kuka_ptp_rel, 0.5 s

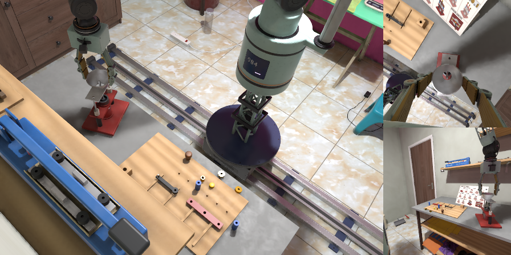R joints 28 45 98 0 37 -54, 739 -383 260, 0 0 -100, 43 -90 0, 100. Torso joints 273. Camera 1284 482 1262, -49 -34 -80, -65 76 7

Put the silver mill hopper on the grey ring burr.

PTP_REL {A1 0.00, A2 0.35, A3 0.12, A4 0.00, A5 -0.47, A6 0.00}
GRIP(90.5)
